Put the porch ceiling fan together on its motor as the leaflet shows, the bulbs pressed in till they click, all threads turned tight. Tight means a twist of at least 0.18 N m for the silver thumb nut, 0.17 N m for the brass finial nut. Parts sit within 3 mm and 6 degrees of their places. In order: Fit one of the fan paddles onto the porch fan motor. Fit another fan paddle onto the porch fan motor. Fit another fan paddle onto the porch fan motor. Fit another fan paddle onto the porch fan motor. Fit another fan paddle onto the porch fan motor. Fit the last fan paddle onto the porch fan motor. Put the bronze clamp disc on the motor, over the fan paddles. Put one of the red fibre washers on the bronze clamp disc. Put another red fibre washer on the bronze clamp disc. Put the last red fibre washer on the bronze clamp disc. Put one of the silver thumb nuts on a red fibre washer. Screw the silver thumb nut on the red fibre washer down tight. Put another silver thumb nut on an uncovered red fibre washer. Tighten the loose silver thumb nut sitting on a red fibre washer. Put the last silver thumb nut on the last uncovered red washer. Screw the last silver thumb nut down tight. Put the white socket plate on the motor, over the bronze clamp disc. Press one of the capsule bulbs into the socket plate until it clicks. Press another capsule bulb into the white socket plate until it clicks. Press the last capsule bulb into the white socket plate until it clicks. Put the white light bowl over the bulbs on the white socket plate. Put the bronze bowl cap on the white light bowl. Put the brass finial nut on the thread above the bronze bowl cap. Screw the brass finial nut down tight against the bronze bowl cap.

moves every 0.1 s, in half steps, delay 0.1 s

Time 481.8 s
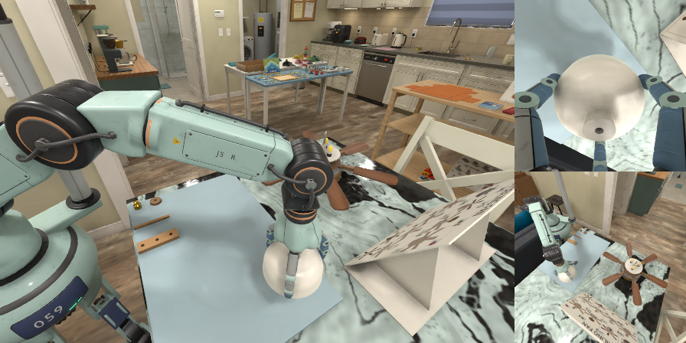C535 R519616324500600500571500429120t500431647i558533647m440534647e434537325

R464398503
R450400505
R434404507500498502500
R424408509500496502500
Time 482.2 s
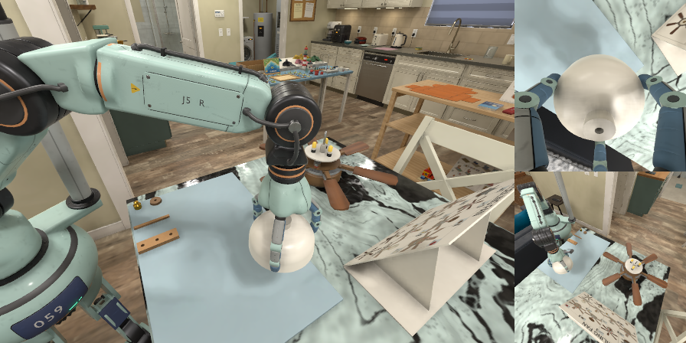C535 R510594325501600500571499429120t500431647i558533647m440534647e425524325

R418410509
R418412509500498502500
R418412509500498502500
R420414508500498502500
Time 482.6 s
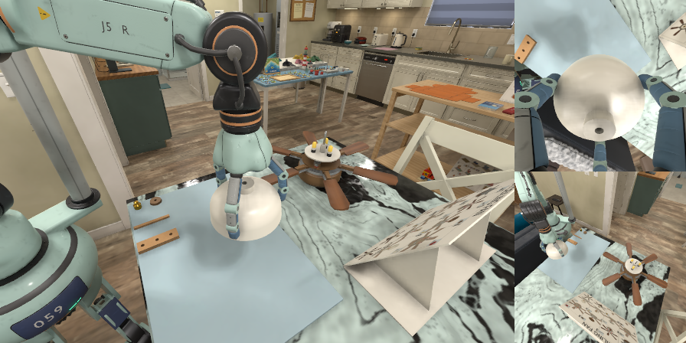C535 R492574327501600500572500431120t500431647i558533647m440534647e407507325

R431426505500498502500
R448444505500498502500
R472470503
R492490502
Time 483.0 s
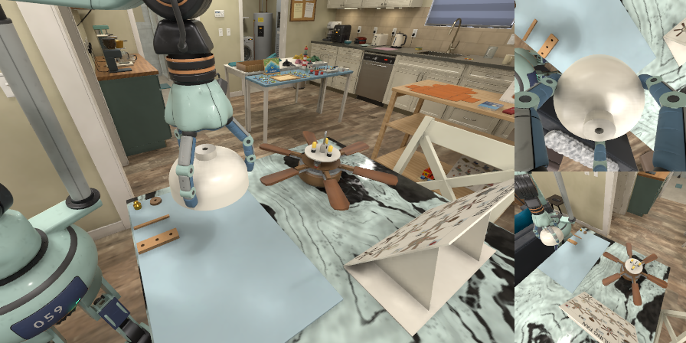C535 R478560328501600500573500432120t500431647i558533647m440534647e392499325

R500500500
hold
B499500500
B495502499
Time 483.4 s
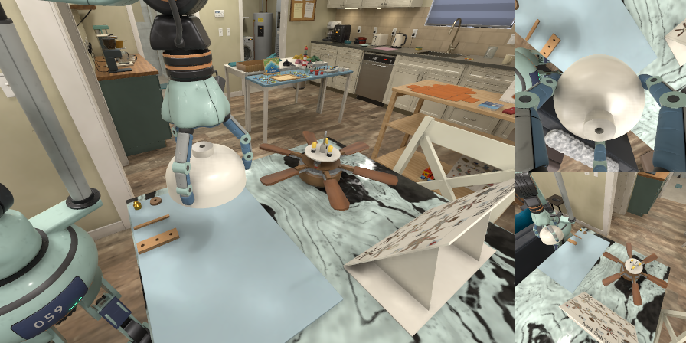C535 R478559328500600500573500432120t500431647i558533647m440534647e391498325

Ri453475492 B488506497
B479510495
B470513493
B462517492
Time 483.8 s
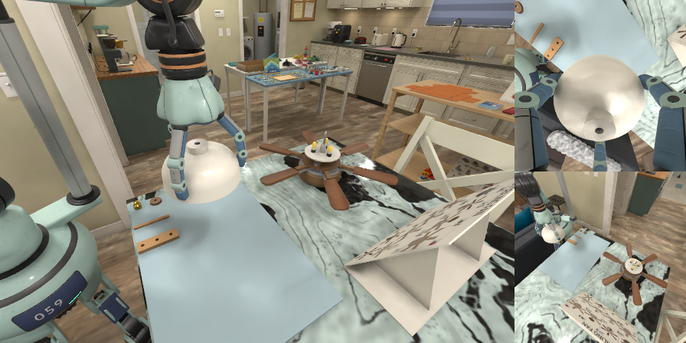C535 R474560332500600501573501431120t500431647i557533647m440534647e388498329

B456520490
B450523489
B445525488
B441526487
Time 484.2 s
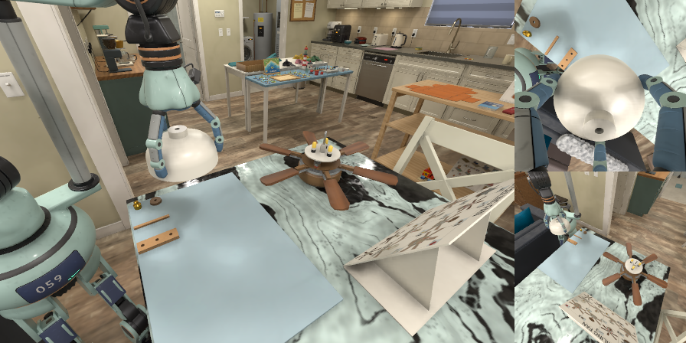C535 R461560347500600501570500429120t500431647i557533647m440534647e376498345

B440527486
B439528486
B439528486
B440528486
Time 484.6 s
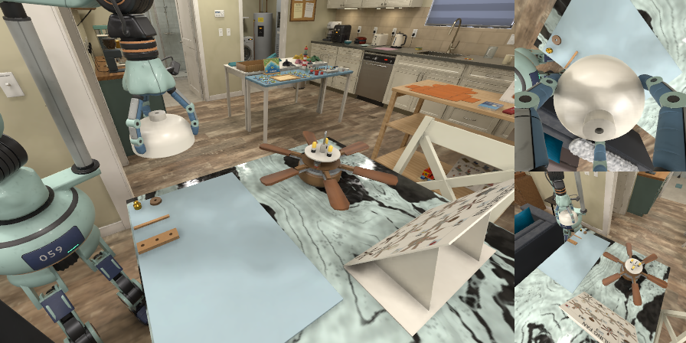C535 R445559367500600501567500426120t500431647i557533647m440534647e360498368

B442526487
B447524488
Rm547475494 B452522489
B458519490
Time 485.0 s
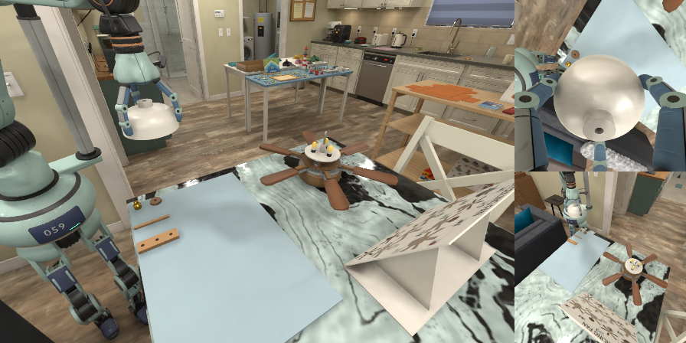C535 R431559386500600500564500423120t500431647i557533647m440534647e346498391

B465515492
B472512494
B481509496
B490505497
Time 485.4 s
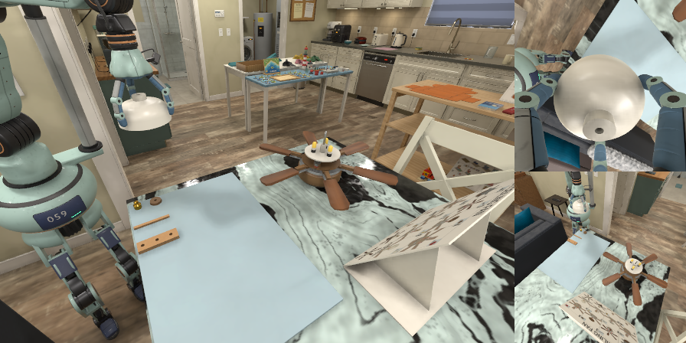C535 R423559398500600500563500422120t500431647i558533647m440534647e338498406

hold
B499503499
B498508497
B496514494
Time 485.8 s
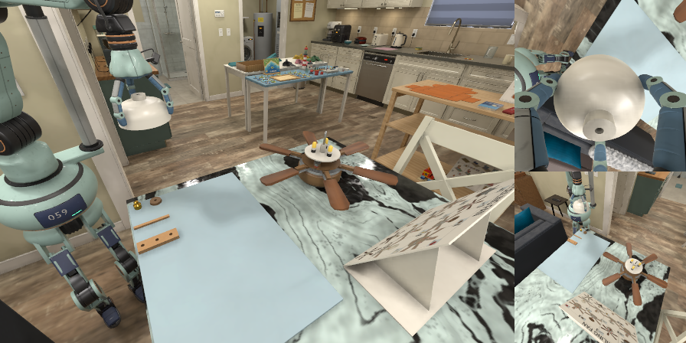C535 R423559398500600501562500422120t500431647i558533647m440534647e336498409

B495519492
B494523491
B493526490
B492529488
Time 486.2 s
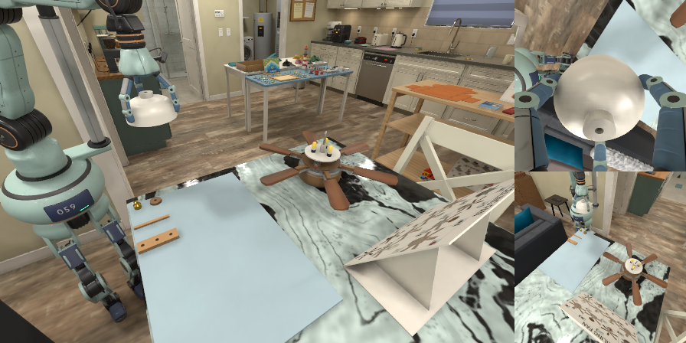C535 R426559404500600500560500420120t500431647i558533647m440534647e340498415

B491532487
B491534486
B491535485
B491536485
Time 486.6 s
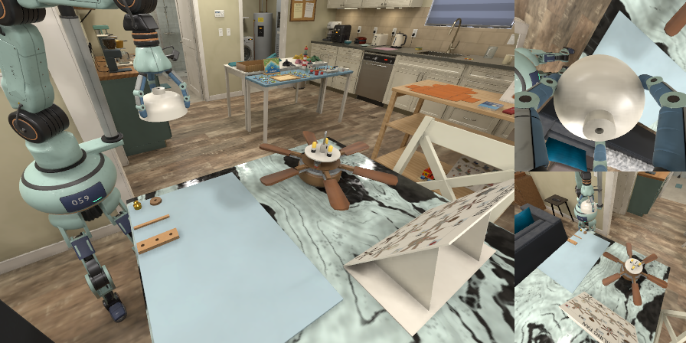C535 R432559413500600500557500418120t500431647i558533647m440534647e346498427

B491537485
B491536485
B491536485
B491534486
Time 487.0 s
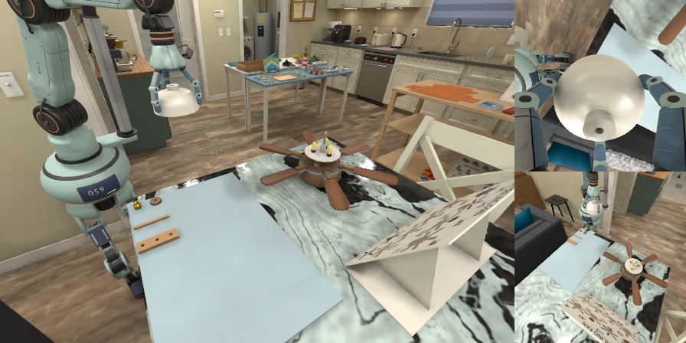C535 R439559422500600500553500415120t500431647i558533647m440534647e353498440

B491532487
B492530488
B493527489
B494523491
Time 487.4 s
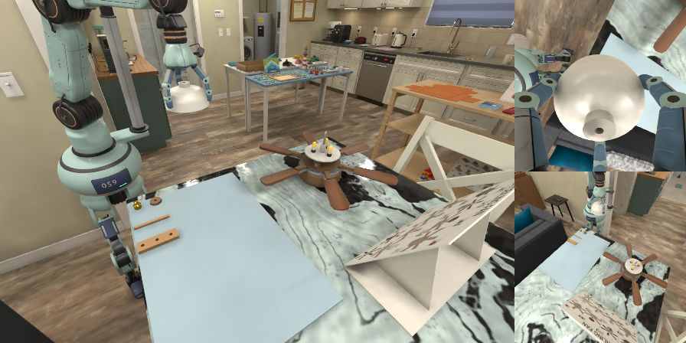C535 R445559430500600500550500413120t500431647i558533647m440534647e361498451

B495518493
B496514494
B497510496
B499505498
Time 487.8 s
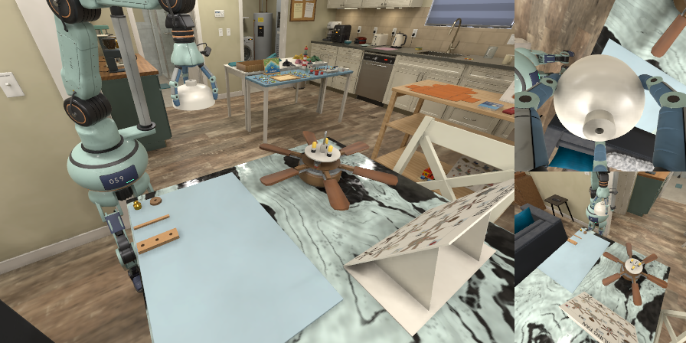C535 R448559434500600500548500412120t500431647i558533647m440534647e365498458

B500502499
B501503499
B502506498
B503510498
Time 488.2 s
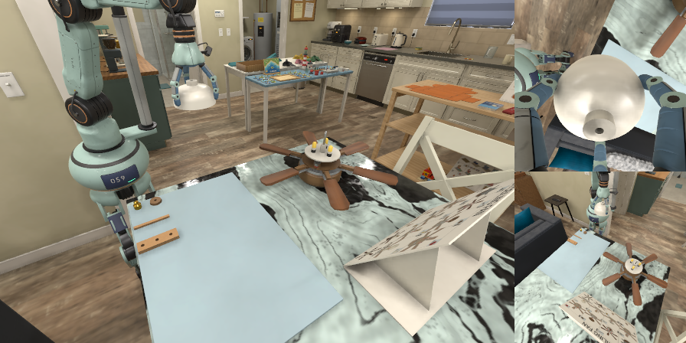C535 R449559434500600500547500412120t500431647i558533647m440534647e366498459

B503513497
B504516496
B505519496
B506522495
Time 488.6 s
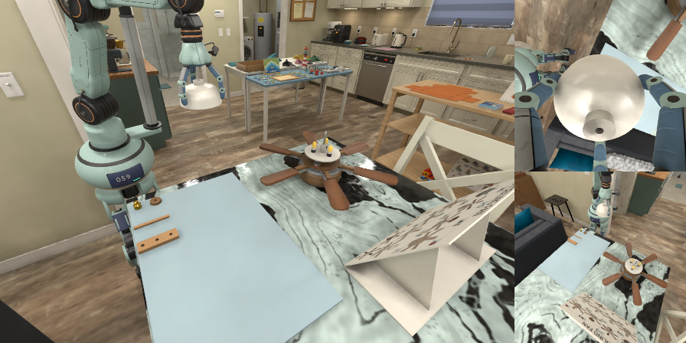C535 R454559436500600500546500411120t500431647i558533647m440534647e371498461

B506525495
B507527494
B508529493
B509531493
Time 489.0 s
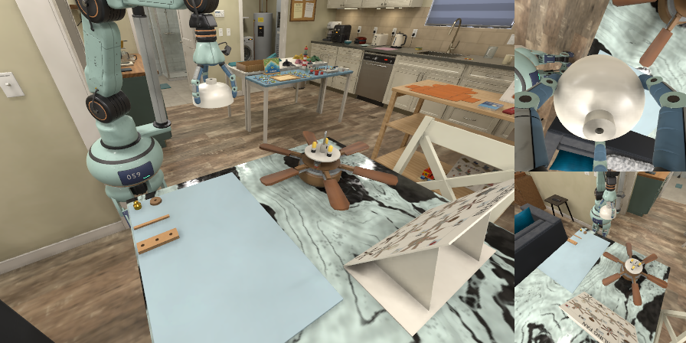C535 R464559439500600500545500411120t500431647i558533647m440534647e381498466

B509533493
B509535492
B510536492
B510536492
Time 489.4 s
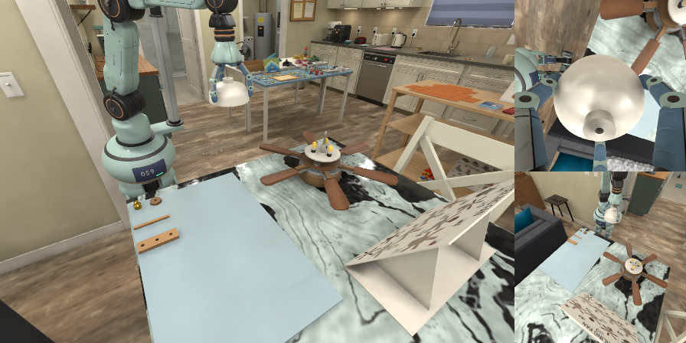C535 R478559442500600500543500410120t500431647i558533647m440534647e394498471

B510537491
B510538491
B510539491
B511539491
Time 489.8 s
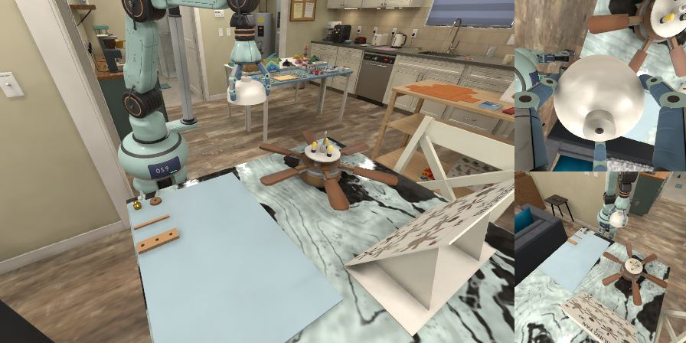C535 R492559446500600500540500409120t500431647i558533647m440534647e410498477

B511539491
B510537492
B510536492
B510535492
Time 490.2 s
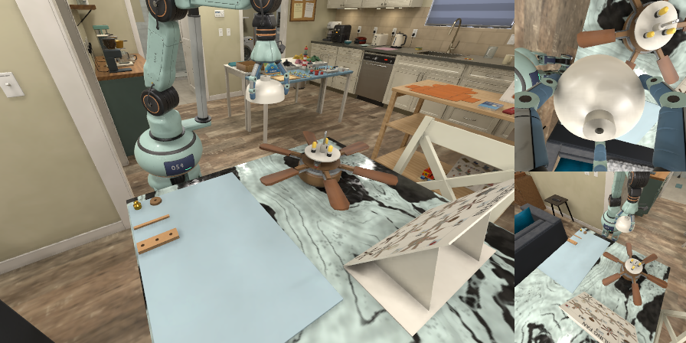C535 R508560449500600500538500407120t500431647i558533647m440534647e426498482

B509534492
B508532493
B508530493
B508528494
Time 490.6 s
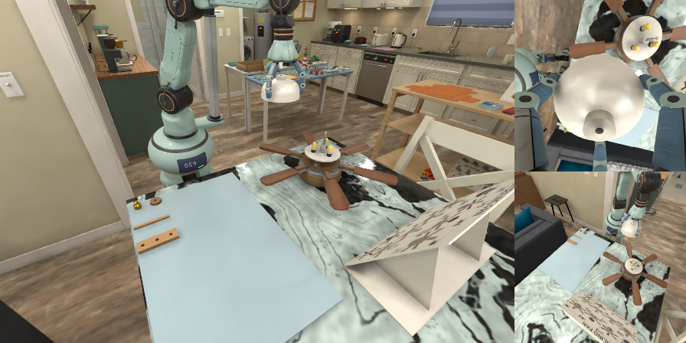C535 R521559451500600500536500407120t500431647i558533647m440534647e440498486

B507526494
B506523495
B505521495
B505517496
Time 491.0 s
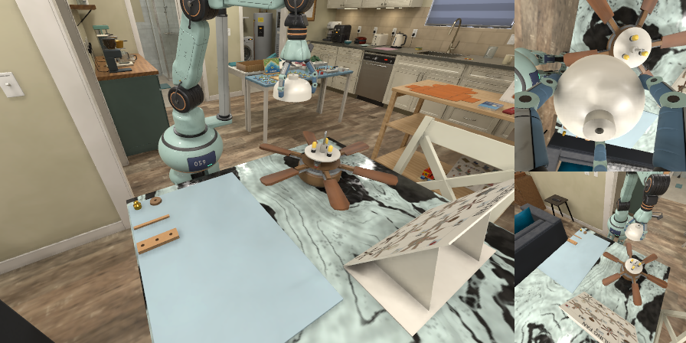C535 R531560453500600500534500406120t500431647i558533647m440534647e451498490

B504514497
B503511498
B502508498
B501505499
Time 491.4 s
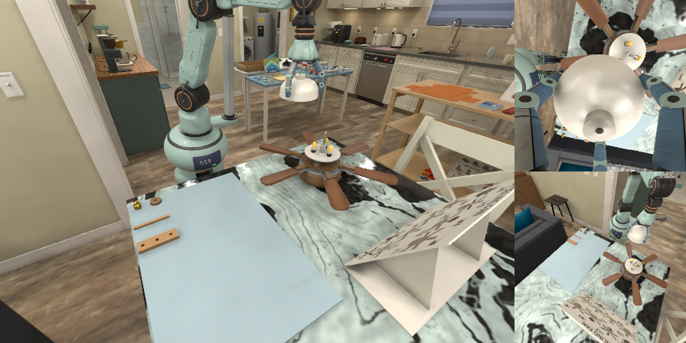C535 R536559454500600500533500406120t500431647i558533647m440534647e458498491

hold
hold
R498506499
R497538497500498500500
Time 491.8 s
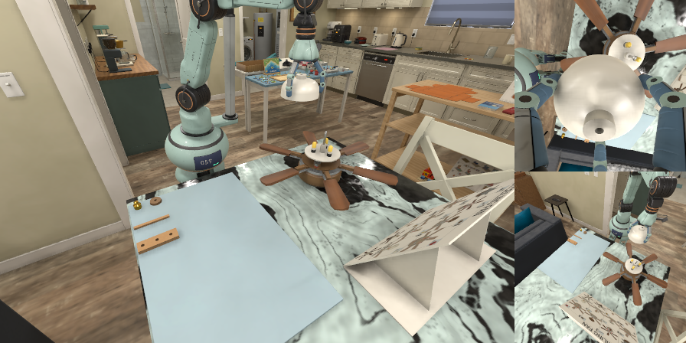C535 R537560454500600500533500406120t500431647i558533647m440534647e459498492

R495572495500496500500
R494588493500496500500
R495584495500496500500
R495576497
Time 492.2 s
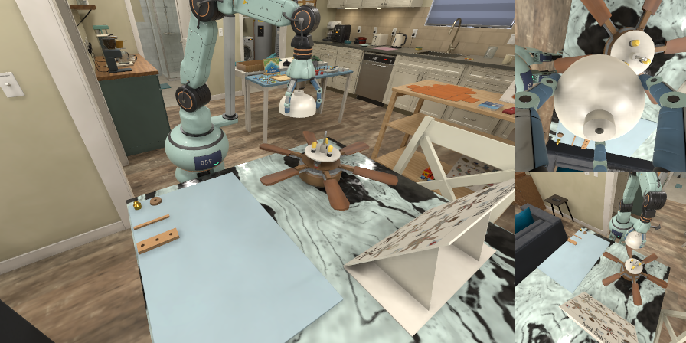C535 R536575453500600501536501407120t500431647i558533647m440534647e459498491

R495566497498498500500
R498542499
hold
hold
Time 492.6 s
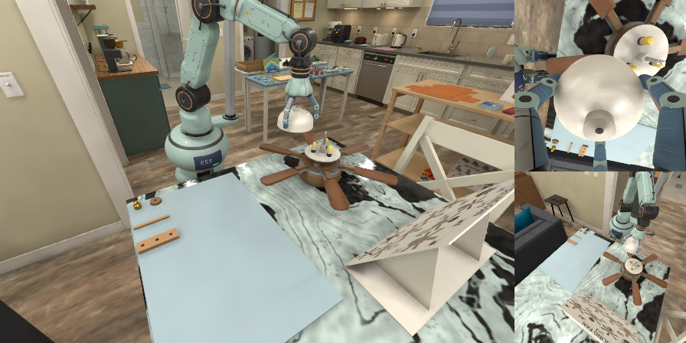C535 R535587453499600500537500407120t500431647i558533647m440534647e461500490

hold
R516500496501500498500
R535500491
R551500489
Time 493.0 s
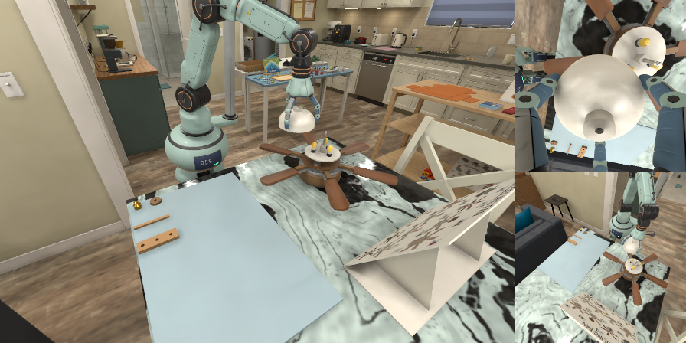C535 R537587452501600500537500407120t500431647i558533647m440534647e462500489

R561500489
R563500486501500498500
R563500486
R564500486
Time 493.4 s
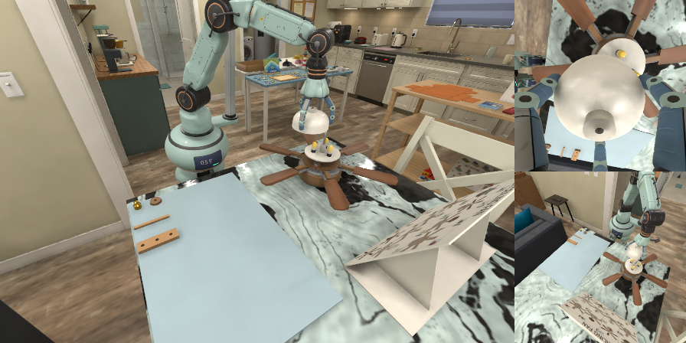C535 R551587449501600501537501407120t500431647i558533647m440534647e472506486

R561502487500500498500
R545516491
R528528495
R514534497
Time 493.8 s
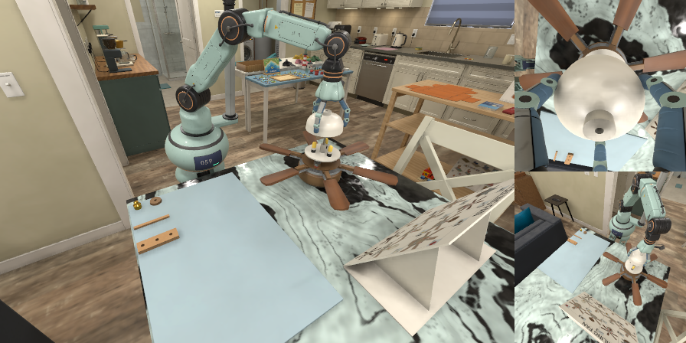C535 R562589447501600501537501407120t500431647i558533647m440534647e482515482

R504538499
R500540500
R500540498
R500534498
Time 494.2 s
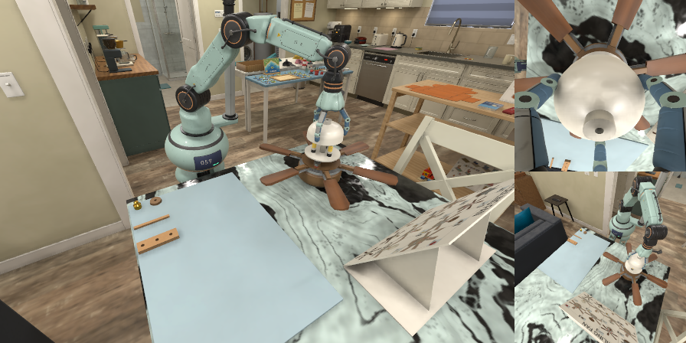C535 R563598446502600501537501407120t500431647i558533647m440534647e485518481

R498526500
R498512500m548476494
R500502500
hold
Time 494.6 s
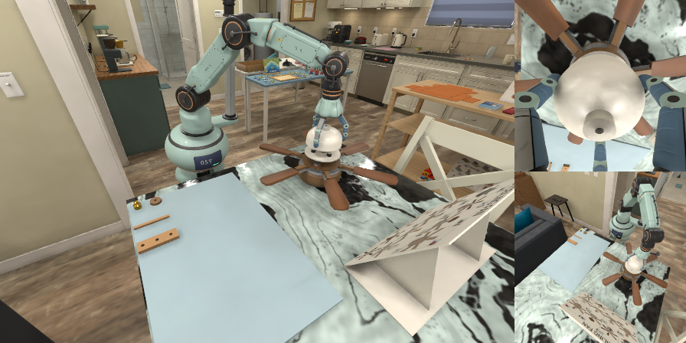C535 R563602446502600501537500407120t500432647i558533647m441535647e486518481

hold
R502506500
R502512501
R502512501
R500508500
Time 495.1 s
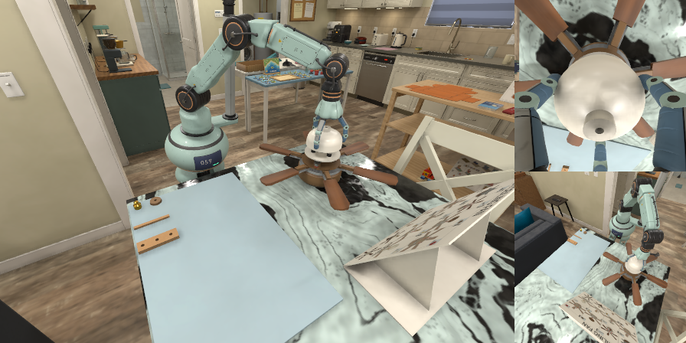C535 R564604446502600501537500407120t500432647i558533647m441535647e486519480

R500510500
R498512500
hold
hold
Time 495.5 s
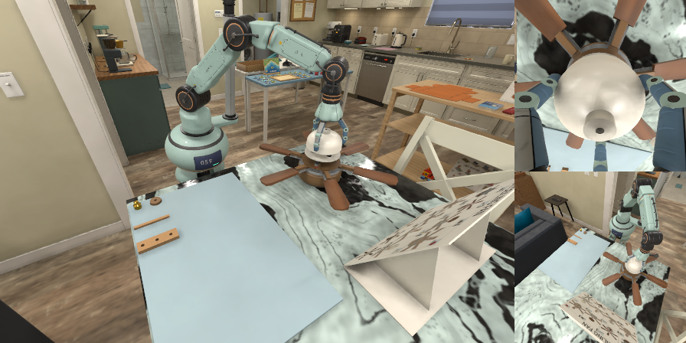C535 R564606446502600501537501407120t500432647i558533647m441535647e487520480

Ri452475492m547474494
hold
R500502500
R500518500
R500532500
R500530500
R500520500
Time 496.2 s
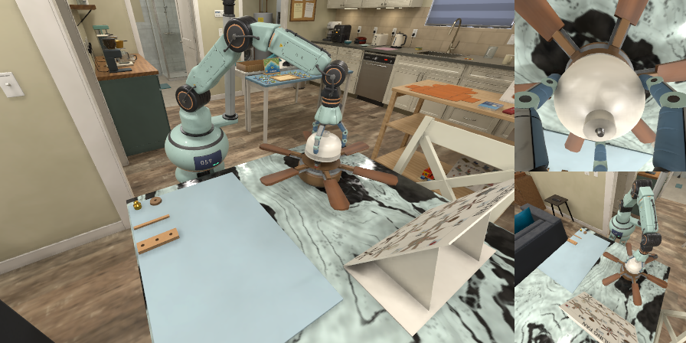C535 R564610446501600501537501407120t500432647i558534647m441535647e488521480

R498510500
hold
hold
Rt500517501i475487500m524487501
Rt500501500i500500501m500500501
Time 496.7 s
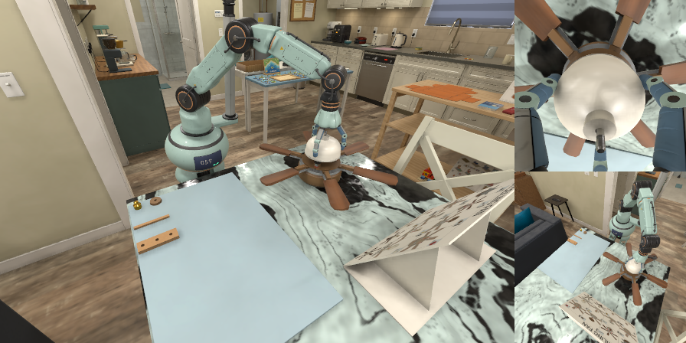C535 R564612446502600501537500407120t500432647i558534647m441535647e488521479

Rt500498500i502501500m498501500
Rt500496500i503502500m497502500
Rt500489500i508505500m492504500
Rt500488499i512507499m491505499
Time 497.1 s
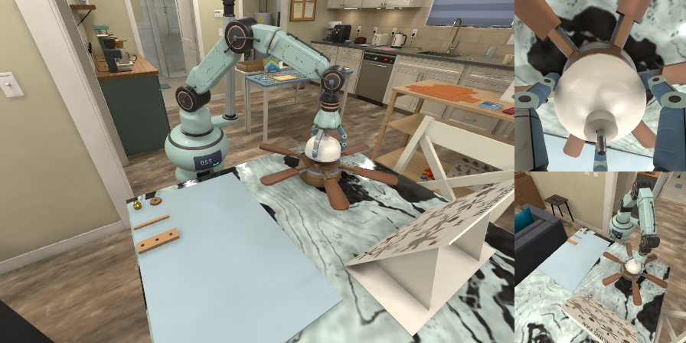C535 R564613446502600501537500407128t500428647i561536647m437537647e488521479

Rt500492499i509505499
Ri503502500
Rm499500500
hold
hold
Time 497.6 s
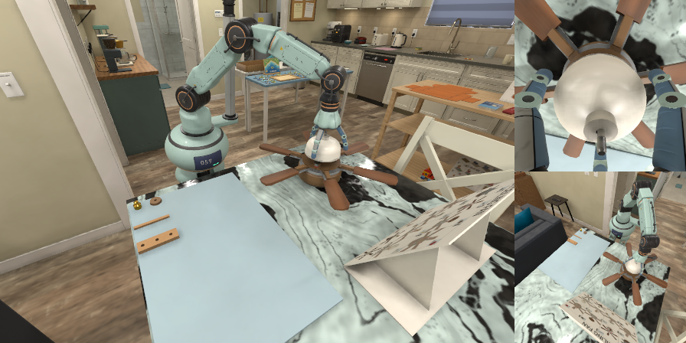C535 R564613446502600501537500407142t500418646i571542646m429541646e488521479

hold
R500488500
R500474500
R500446500
R498422500
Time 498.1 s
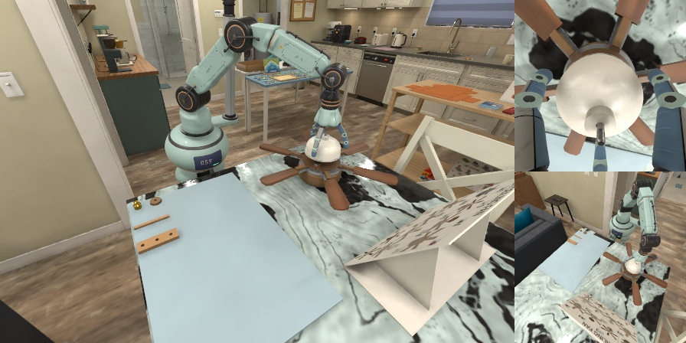C535 R564610446502600501537500407142t500418646i571541647m429541647e487520480

R491408496499502502500
R480410485499504504500
R452426465499512502500
R425446447500520502500
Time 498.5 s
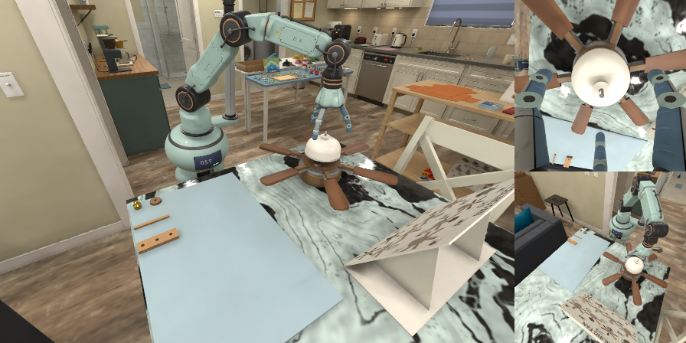C535 R561591445501600500536500407142t500418646i571541647m429541647e483516481

R406464437500524502500
R398476433500524502500
R398480431500526500500
R398482431498526500500
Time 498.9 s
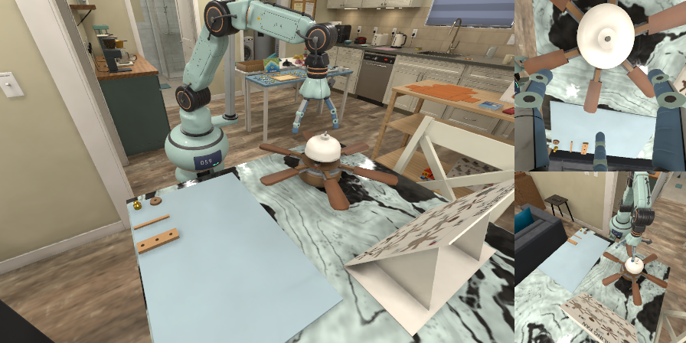C535 R542582432500600500519500402142t500418646i571541647m429541647e470508479

R398482431499524502500
R400480431500524502500
R399482429500526502500
R398482431499526502500
